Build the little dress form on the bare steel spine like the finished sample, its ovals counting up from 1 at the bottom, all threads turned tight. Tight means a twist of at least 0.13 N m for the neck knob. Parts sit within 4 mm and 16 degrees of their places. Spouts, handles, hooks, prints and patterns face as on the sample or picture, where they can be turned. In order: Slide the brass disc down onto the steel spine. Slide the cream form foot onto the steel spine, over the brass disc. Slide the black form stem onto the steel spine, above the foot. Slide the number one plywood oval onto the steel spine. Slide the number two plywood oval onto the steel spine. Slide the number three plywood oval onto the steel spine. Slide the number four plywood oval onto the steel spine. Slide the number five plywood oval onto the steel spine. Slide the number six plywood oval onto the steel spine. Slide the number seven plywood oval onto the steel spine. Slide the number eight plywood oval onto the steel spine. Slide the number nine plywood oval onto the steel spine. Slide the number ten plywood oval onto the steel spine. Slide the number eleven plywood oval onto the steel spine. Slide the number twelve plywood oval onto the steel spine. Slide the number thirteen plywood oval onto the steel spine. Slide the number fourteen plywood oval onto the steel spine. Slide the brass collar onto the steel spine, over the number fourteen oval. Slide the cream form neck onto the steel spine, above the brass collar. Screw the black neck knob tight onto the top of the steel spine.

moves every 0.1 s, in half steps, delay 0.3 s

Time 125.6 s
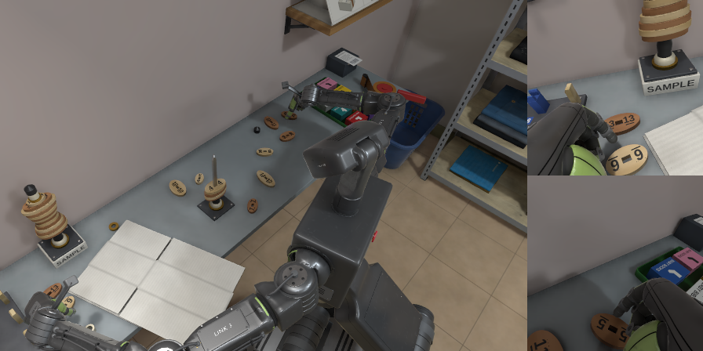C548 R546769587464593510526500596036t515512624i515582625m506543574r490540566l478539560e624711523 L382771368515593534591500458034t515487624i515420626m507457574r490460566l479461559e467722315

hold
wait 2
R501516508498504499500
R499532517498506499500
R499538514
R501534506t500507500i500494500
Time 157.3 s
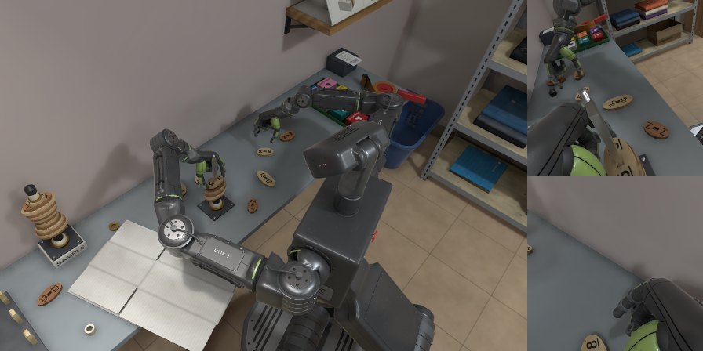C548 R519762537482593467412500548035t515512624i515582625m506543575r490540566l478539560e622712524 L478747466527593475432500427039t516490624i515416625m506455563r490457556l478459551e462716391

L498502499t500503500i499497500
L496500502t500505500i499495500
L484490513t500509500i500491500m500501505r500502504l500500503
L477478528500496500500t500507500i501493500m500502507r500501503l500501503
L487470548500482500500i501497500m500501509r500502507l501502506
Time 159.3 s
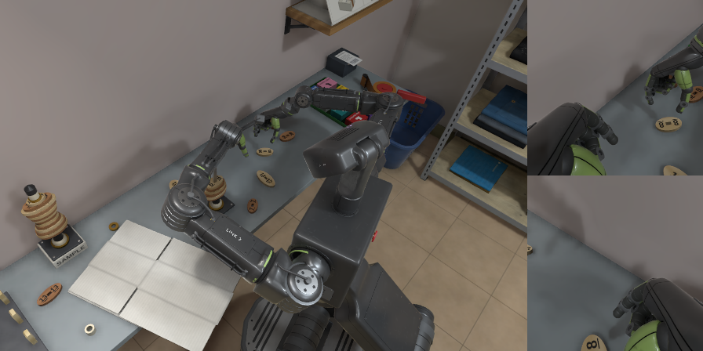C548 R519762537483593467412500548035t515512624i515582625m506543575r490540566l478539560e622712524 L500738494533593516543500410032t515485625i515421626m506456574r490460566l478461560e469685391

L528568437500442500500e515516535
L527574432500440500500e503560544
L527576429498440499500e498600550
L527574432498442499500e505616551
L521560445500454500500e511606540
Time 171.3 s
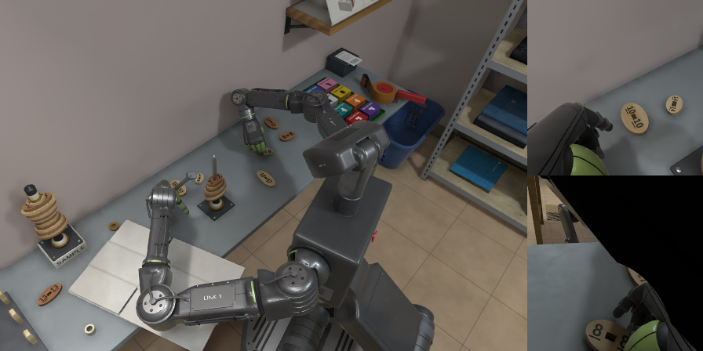C548 R520777534537593504511500401034t515513624i515581625m506543575r490540566l478539560e561718529 L448763456529593524563500422065t515508624i515399625m506456574r490460566l478461560e456728349

Rt500513498i501490498
R501504498500500500500t500512498m500500497r500500497
R503504497t500513498i501490498m500500497r500500497l501501497
Ri501490498m500500497r500500497
R503500500m500500497r500500497
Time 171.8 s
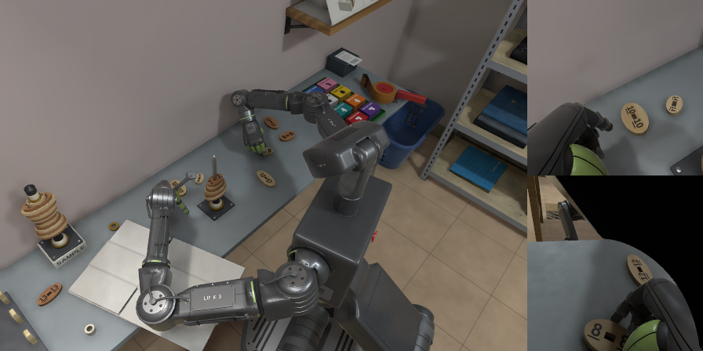C548 R520777534537593504511500401022t516520624i515571625m506544572r490540564l479539557e561718529 L448763456529593524563500422065t515508624i515399625m506456574r490460566l478461560e456728349

R503482497m500500497r500500497l500500498
R498458493500504500500t500511498i501491498m500500497l500500498e505478504
R489442481500522500500t500507499i501495499m500500497r500501498e513472506
R481438469500542500500t500505499i500496499m500501498l500501499e527476509
R476442463500552500500i500495499m500501500r499502500l500501500e535480508
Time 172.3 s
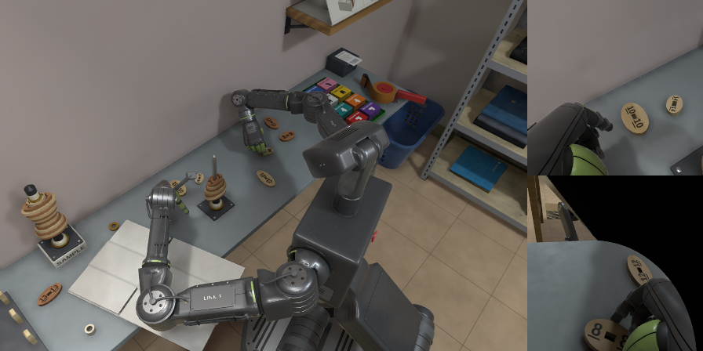C548 R520776534537593504511500401021t516521624i515571625m506544568r490540560l479540554e562718529 L448763456529593524563500422065t515508624i515399625m506456574r490460566l478461560e456728349

R474446459500556500500t500506499i500494499e542478508
R474448456500558500500m500500501l500500501
R474446456500558500500t500507499i501493499
R474448456500558500500t500508499i501492499m500500499r500501499
R475448454500558500500t500507499i501493499l500500499
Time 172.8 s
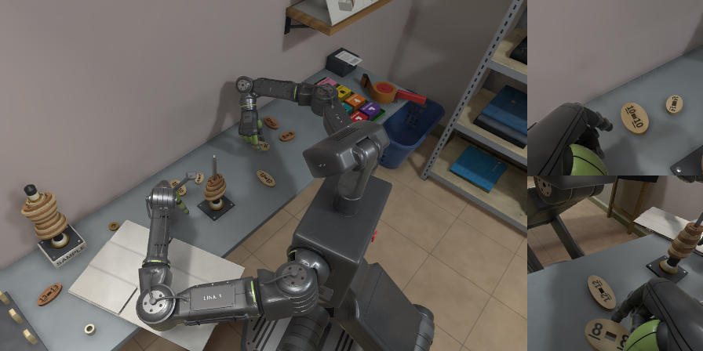C548 R515760525536593491474500403022t515521624i515572625m506545566r490541558l479541553e569711531 L448763456529593523563500422065t515508624i515399625m506456574r490460566l478461560e456728349

R477448456500558500500t501508499i501492499m500500498r500501498
R477448456500558500500t501510498i501491498l500501498
R475448454500558500500t501508499e542480498
R475448454500558500500t501505499i501495499l501500500e537474496
R475448454500558500500m500500501r500500501l501499501
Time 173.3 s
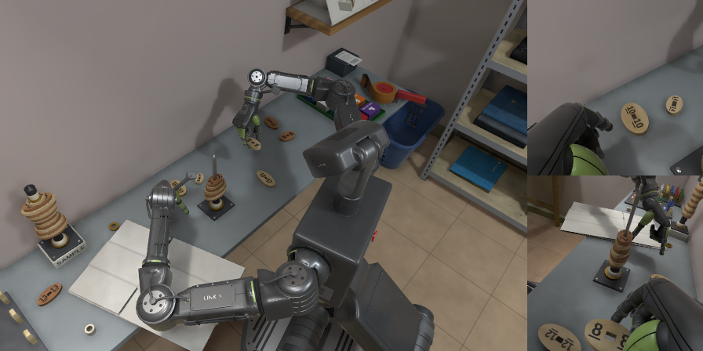C548 R507746513526593474428501431022t515522624i515572625m506545565r490542558l478541552e582707532 L448763456529593524563500422065t515508624i515399625m506456574r490460566l478461560e456728349

R475448454500558500500t500506499m500500502r500499502l501499502
R475448454500558500500
R475448451500558500500t500508499i500493499
R475448451500558500500t500509499i500492499m500500499r500501499l500501499
R475448451499560502500t501510498i501491498r500501498
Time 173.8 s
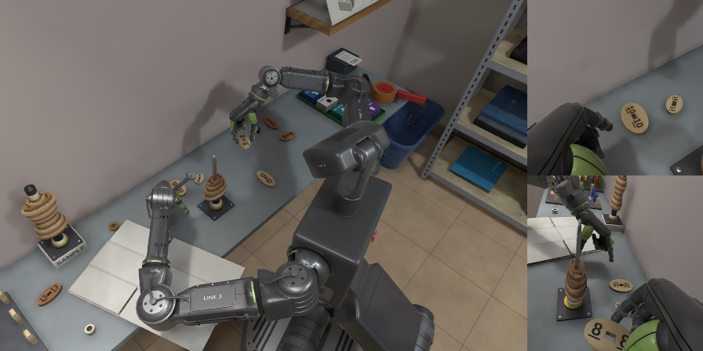C548 R499731500508593464402501479022t516521624i515572625m506544565r490542558l478541552e591701531 L448763456529593524563500422065t515508624i515399625m506456574r490460566l478461560e456728349

R475448451499560502500t501510498i502489498m500500498l500501498
R475450451498558499500t501511498i502488498r500501498e456428478
R475456449498558499500m500501498
R472464446500556500500
R467480440500538500500
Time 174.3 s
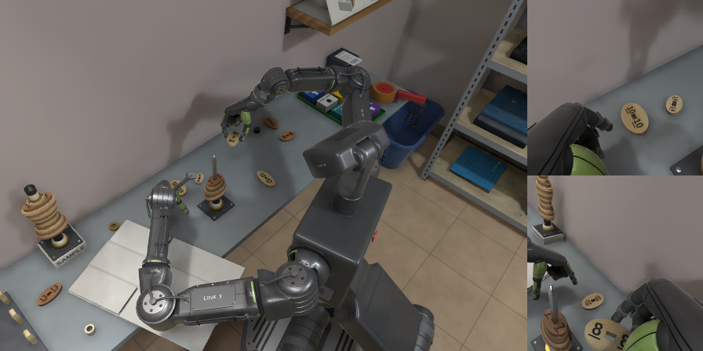C548 R491716487487593465406499533021t515522624i515572625m506544564r490543557l478542552e587690529 L448763456529593524563500422065t515508624i515399625m506456574r490460566l478461560e456728349

R464492437500520500500
R467506442e444466465
R474512456t501508498i501492498e460478473
R486510476t500505499i500495499m500499501r500499501
R498504490499500502500m500499502r500499502l501499502
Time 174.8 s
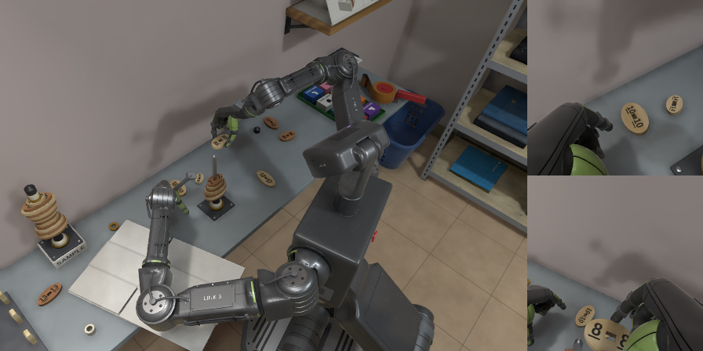C548 R482708472475593473426500567022t515522624i515572625m506545563r490543556l478542551e570672519 L448763456529593524563500422065t515508624i515399625m506456574r490460566l478461560e456728349

Rm500499503
R503500500r500499502
hold
hold
R501512498
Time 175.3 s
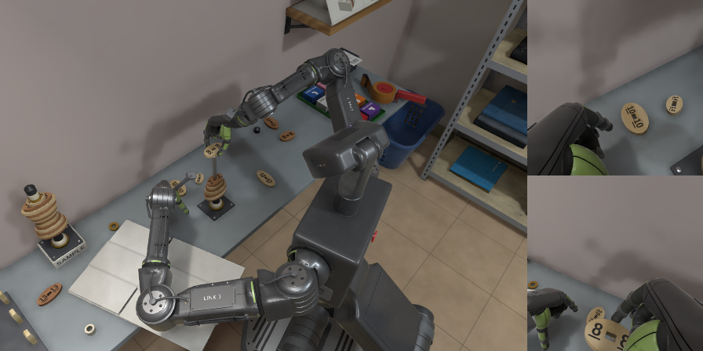C548 R478710466475593473427500568022t515521624i515572625m506544564r490542558l479541552e564669515 L448763456529593524563500422065t515508624i515399625m506456574r490460566l478461560e456728349

R501526498500502500500
R501536498
R500544500
R502564501
R503582500e484526510
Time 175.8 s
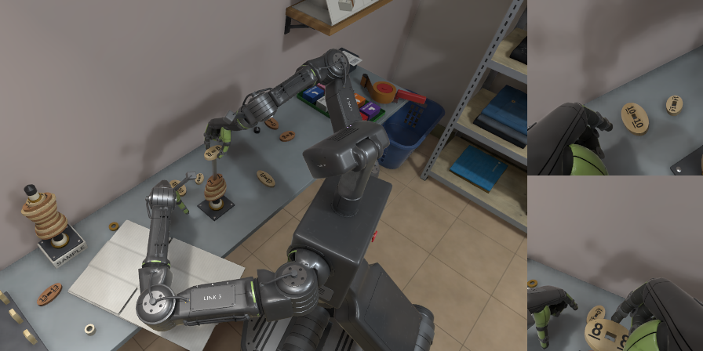C548 R478713466474593473427500568022t515521624i515572625m506544566r490541559l479541553e564670516 L448763456529593524563500422065t515508624i515399625m506456574r490460566l478461560e456728349

R503588500e480528509
R501584498e477530510
R501566498e481526508
R503542500
R503520500
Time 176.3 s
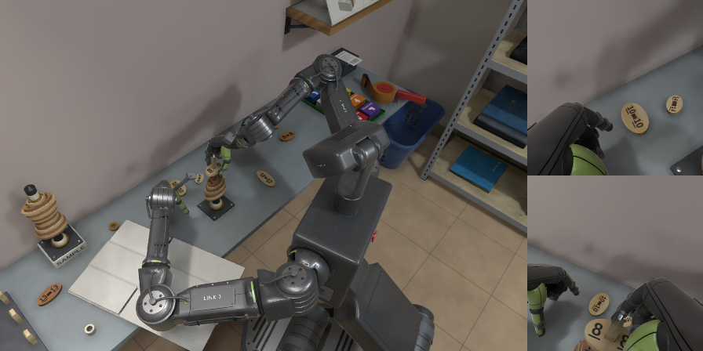C548 R478733466474593473427500568022t515521624i515572625m506544566r490541559l479541553e560676518 L448763456529593524563500423065t515508624i515399625m506456574r490460566l478461560e456728349

hold
hold
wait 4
R503500500
hold
hold
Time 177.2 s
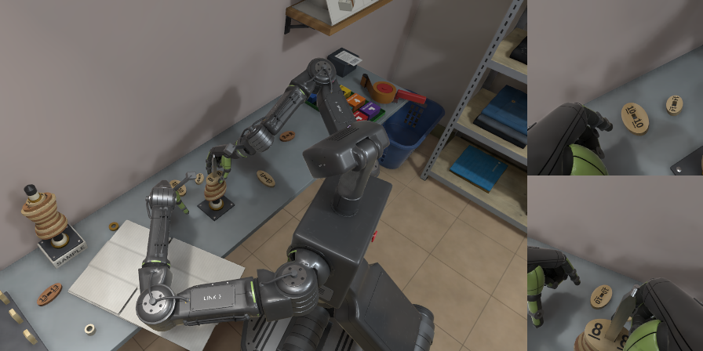C548 R478741466474593473427500568022t515521624i515572625m506544566r490541559l479541553e557680519 L448763456529593524563500422065t515508624i515399625m506456574r490460566l478461560e456728349

Rt500503500i500497500m500500501
R503500503t500499500i500499500m500500499
Rt500498500i500502500m500500499
R505500504t500496500i500504500m500500499
R519492515t499492500i500509500m500500503r500500502l500500502
R533484532i500507500m500500506r500498503
R553488561m500500506r500498503
R570502582500502500500t500496500i500504500m500500505r500498503l500500502e617534540
R575520592500504500500m500500504r500500502e624550534
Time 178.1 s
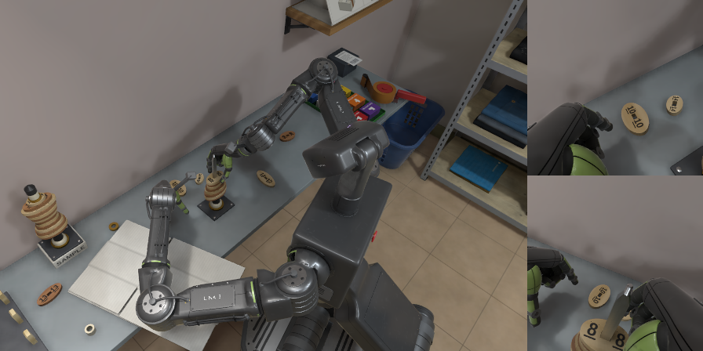C548 R480740468474593473427500569028t515517625i515577626m506544565r490541559l479541553e560680521 L448763456529593524563500422065t515508624i515399625m506456574r490460566l478461560e456728349

R571532591500504500500r500500502e624568525
R569538592501506498500r500500502l500500502e622578514
R569538592501506498500r500500502e619582499
R569538592500506500500e616584483
R569538592500506500500r500501501l501499502
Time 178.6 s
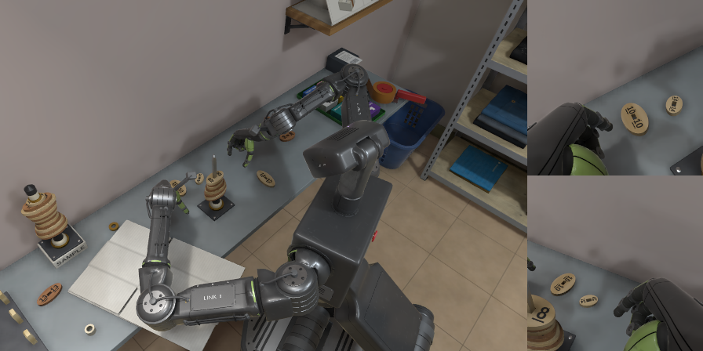C548 R497742489473593473429500570038t515510625i515584626m506544574r490540564l478541556e590692530 L448763456529593524563500422065t515508624i515399625m506456574r490460566l478461560e456728349

R569536589501506498500
R568538591501506498500l500499501
R569538592
R569538592500504500500e563556451
R568536591500506500500e552546455
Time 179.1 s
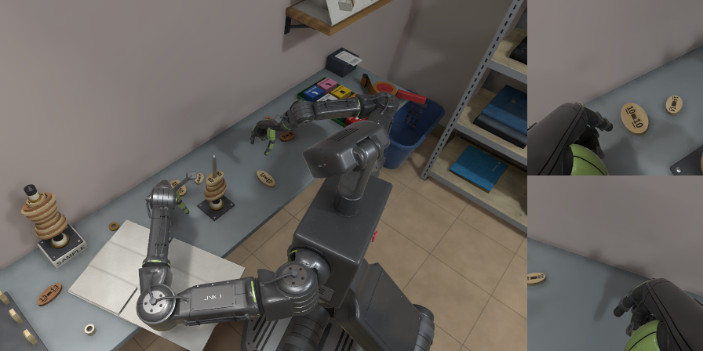C548 R516752515472593474433500574039t515510625i515584626m506544574r490540566l479540559e621715524 L448763456529593524563500422065t515508624i515399625m506456574r490460566l478461560e456728349

R568536591501506498500l501500500e539534462
R568538591501506498500e528526469
R566536587503506500500e520520475
R554528570e513512484
R536520547500502500500e505506494
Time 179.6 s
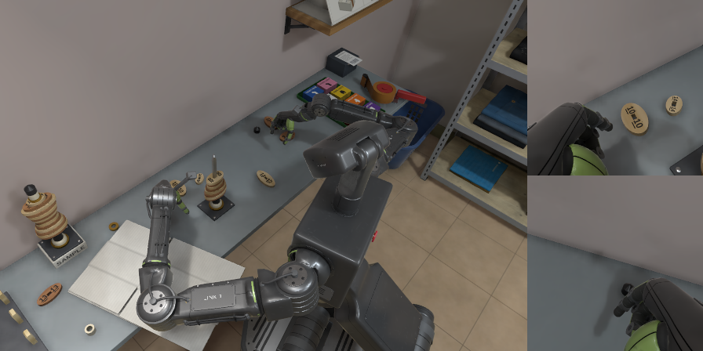C548 R535763541471593475436501577039t515510625i515584626m506544574r490540566l478539559e637729512 L448763456529593524563500422065t515508624i515399625m506456574r490460566l478461560e456728349

R517510524500502500500
R505504507
hold
hold
hold
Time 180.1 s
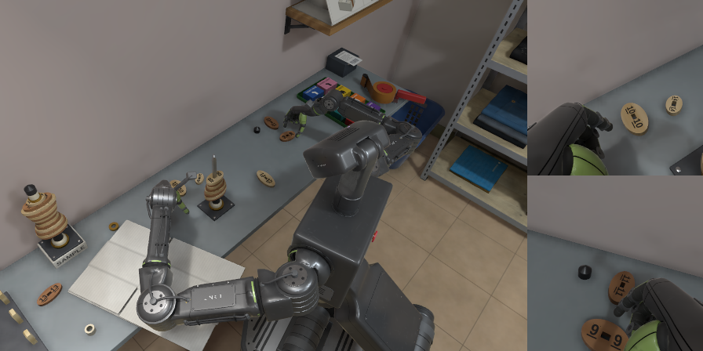C548 R547769557470592476439500579039t515510625i515584626m506544574r490540566l479539559e640732508 L448763456529593524563500423065t515508624i515399625m506456574r490460566l478461560e456728349

hold
hold
R497500497
hold
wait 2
R492518501500502500500
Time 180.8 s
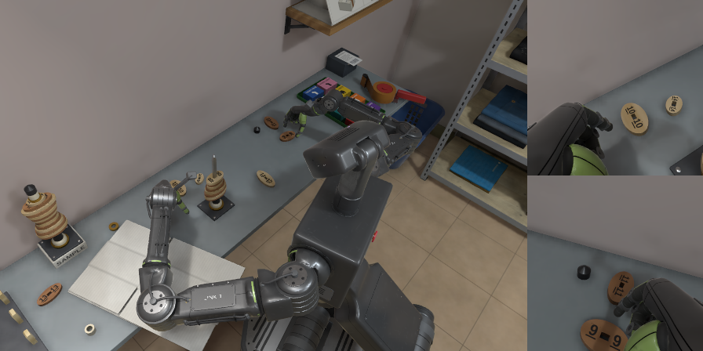C548 R547769557470593477439500579039t515510625i515584626m506544574r490540566l479539559e640732508 L448763456529593524563500422065t515508624i515399625m506456574r490460566l478461560e456728349

R485534503
R487538503501502498500
R493532502t500505500i500495500
R497522500t500511500i500489500
Rt500511500i500489500
Rt500502500i500497500
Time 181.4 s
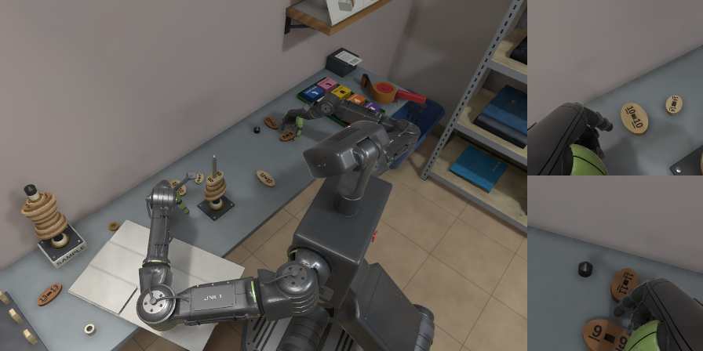C548 R544775558470593477440500580039t515510625i515584626m506544574r490540566l479539559e639731510 L448763456529593524563500423065t515508624i515399625m506456574r490460566l478461560e456728349

Rt500505499i501493499m500500499r500500499l500500499
Rt501509498i502489498m500500497r500500497l500500497
Rt501511498
Rt501512498i501488498m500500497r500500497
Rm500500497r500500497l501501498
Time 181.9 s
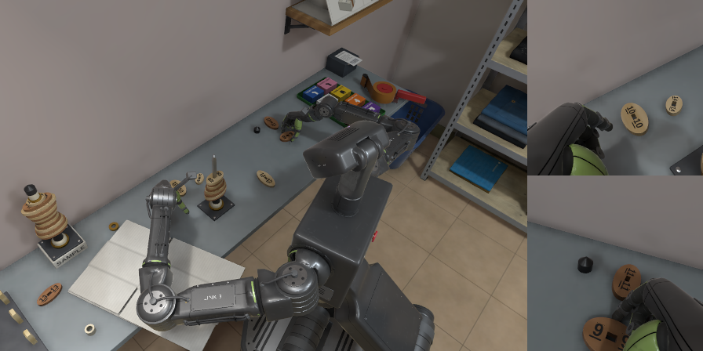C548 R544777558470593478440500580027t515517625i515575626m506544574r490540566l479539559e638730510 L448763456529593524563500422065t515508624i515399625m506456574r490460566l478461560e456728349

R500498497m500500497l501501498
R498478496m500500497r500500497l501501498
R493456489m500500497r500500497l500500498e497504500
R475438464500498500500e493502505
R455430441500496500500m500500497r499501497l500500498
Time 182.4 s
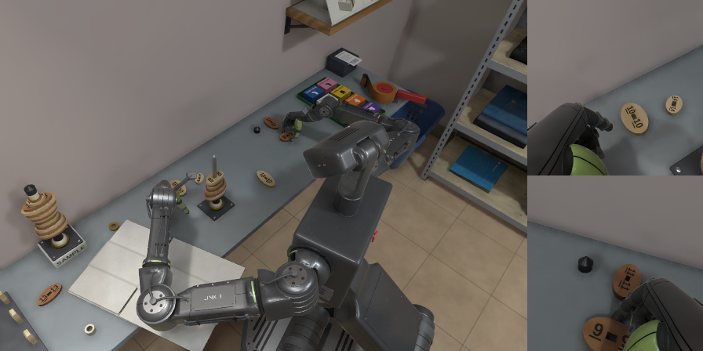C548 R544777558470593478440500580025t515519624i515574625m506544569r490540561l479540555e638730510 L448763456529593524563500422065t515508624i515399625m506456574r490460566l478461560e456728349

R447430426500494500500
R443434421500494500500
R442436419m500501498r500501499l500501499
R442438419500494500500
R440438418
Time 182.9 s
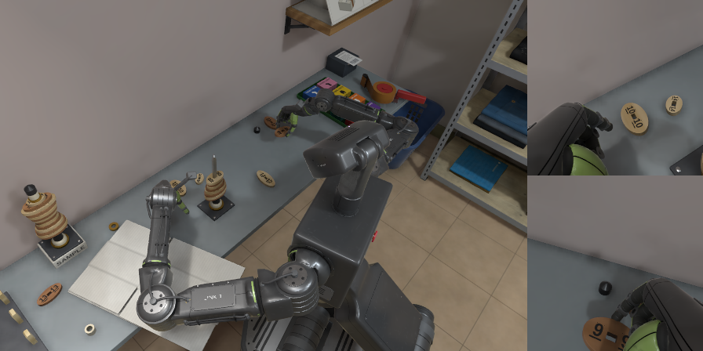C548 R536761547471593477438500579025t515519624i515574625m506544565r490541557l479540552e636728513 L448763456529593524563500423065t515508624i515399625m506456574r490460566l478461560e456728349

R440438418499494502500r500502499
R442436419499494502500
R445436419500494500500
R443438418498494499500e422424527
R442438419498494499500e418416519
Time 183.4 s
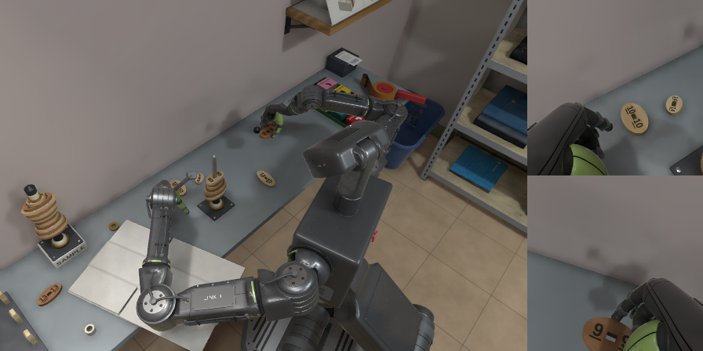C548 R520743525472593476435500576026t515519624i515574625m506545563r490542556l478541551e624717523 L448763456529593524563500422065t515508624i515399625m506456574r490460566l478461560e456728349

R443436421500494500500e417414507
R442438419499494502500e414418498
R442438419499496502500e415418488
R443438418499496502500e415420478
R441444417500494500500e416426470
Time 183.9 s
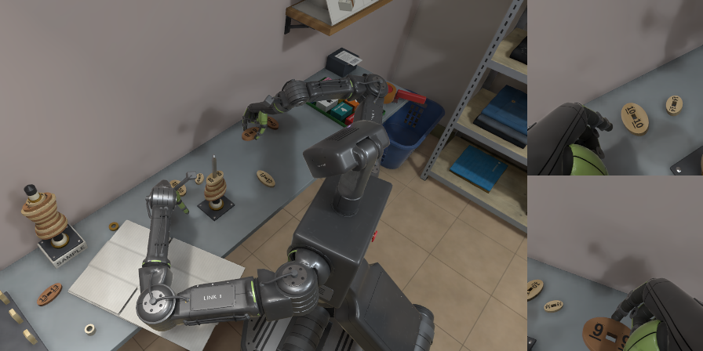C548 R504726503474593475431500572026t515519624i515574625m506545563r490543556l478541551e602696529 L448763456529593524563500423065t515508624i515399625m506456574r490460566l478461560e456728349

R441452417500494500500e416434463
R446472420e422448463
R451494427e429460463
R460508442500498503500e441474471
R470512458e456484478
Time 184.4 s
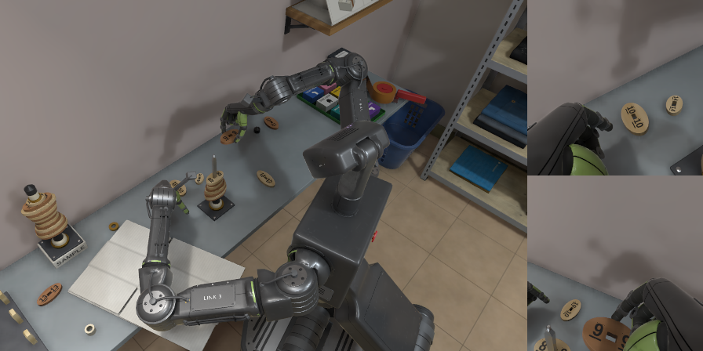C548 R488710480475593473428501569026t515519624i515574625m506545563r490543556l478541551e579675522 L448763456529593524563500422065t515508624i515399625m506456574r490460566l478461560e456728349

R485510477
hold
hold
R503500500
hold
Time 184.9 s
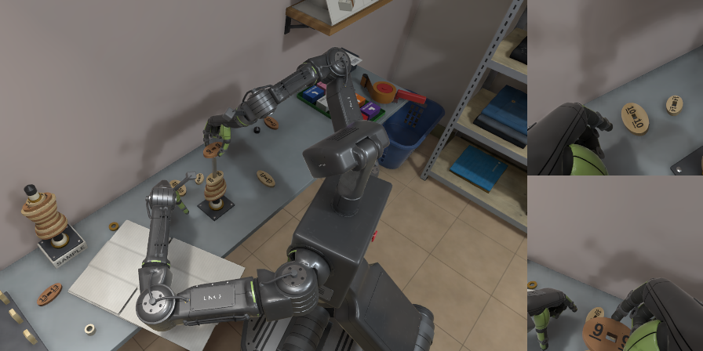C548 R478710466475593473427500568026t515519624i515574625m506545563r490543556l478541551e564668515 L448763456529593524563500422065t515508624i515399625m506456574r490460566l478461560e456728349

hold
R503500500
R504500501
hold
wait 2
R500512497
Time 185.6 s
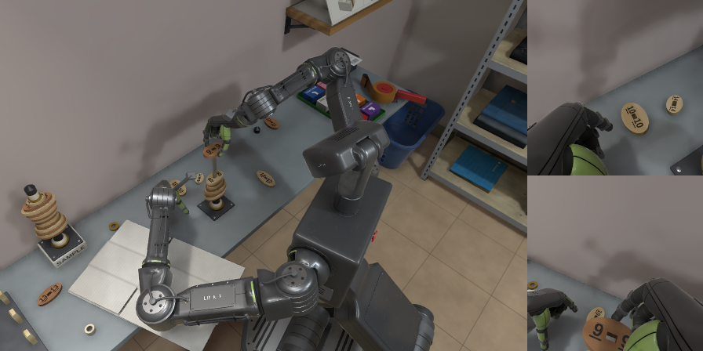C548 R478710466474593473427500568026t515519624i515574625m506545563r490543556l478541551e565668515 L448763456529593524563500422065t515508624i515399625m506456574r490460566l478461560e456728349

R499522494
R500532497
R501538498
R503556500
R503574500
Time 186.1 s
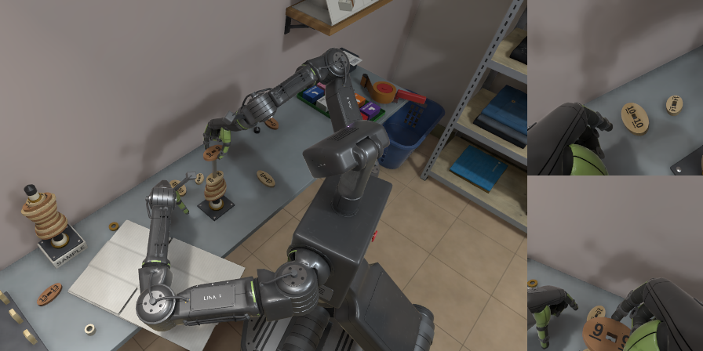C548 R478713466474593473427500568026t515519624i515574625m506545563r490543556l478541551e564668515 L448763456529593524563500423065t515508624i515399625m506456574r490460566l478461560e456728349

R501584498e481526508
R501580498e479524506
R501560498e482522506
R503540500e489516504
R503520500
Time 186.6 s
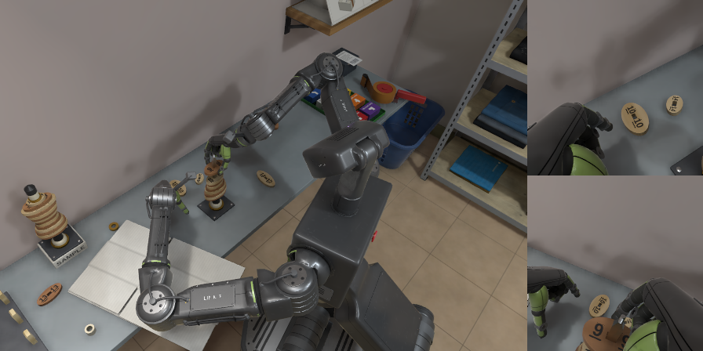C548 R478731466475593473427500568026t515519624i515574625m506545563r490543556l478541551e560674517 L448763456529593524563500423065t515508624i515399625m506456574r490460566l478461560e456728349

hold
hold
hold
Rt501506499i501494499 L495500496500512503500t500489500i500512500
R502502501t500501500i500500501 L487500494499524507500
Rt500498500i500502500 L476500488500538513500t500490500i500511500
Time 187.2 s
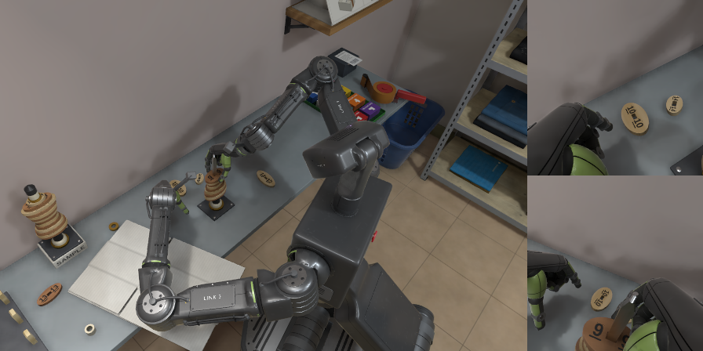C548 R478739466474593473427500568026t515519624i515574625m506545563r490543556l478541551e557678518 L448763456529593524563500422065t515508624i515399625m506456574r490460566l478461560e456728349

R506500502t500496500i500504500 L470500486499552517500t500500499i501500500
R517492514t500491500i500509499m500499503r500499502l500499502 L467500484501556518500t500494500i501507500m500500498r500500498l501499499
R530484532498502499500m500499507r500497503l500499504 L469500485501558518500t500499500i500502500m500501500r500500499l501500500
R542488560500512500500t500495500i500505500m500498507r500498506l500499503 L469500485499558520500t500494500i500506500m500500499l500500499
R546500583500524500500t500497500i500503500m500499507r500499503l501499505e573516528 L469500485499558520500t500499500i500498500m500500501r500500501l500500501
